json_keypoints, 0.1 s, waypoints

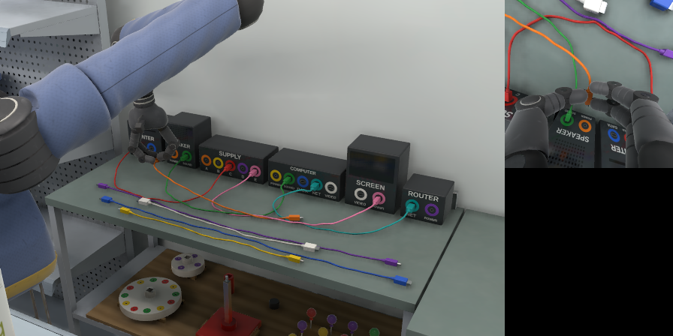R 686 129 72, 13 -3 -99, -47 88 -8, 2, tips 0 -13 159, 15 10 162, -15 13 161. Base. Camera -396 -1181 824, 68 60 -42, 65 -76 -2
{"arm": {"points": [671.0, 131.9, 191.0, 691.7, 118.8, 73.0, 681.1, 138.5, 71.1], "thumb": [0.0, -13.4, 158.8], "index": [15.2, 9.8, 161.5], "middle": [-15.2, 13.2, 161.4]}, "base": [0.0, 0.0, 0.000]}

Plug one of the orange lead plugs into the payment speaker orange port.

{"arm": {"points": [688.6, 155.7, 181.5, 708.4, 140.1, 63.8, 701.8, 158.9, 61.9], "thumb": [0.0, 9.8, 141.7], "index": [15.2, -7.9, 148.3], "middle": [-15.2, -7.5, 147.9]}}
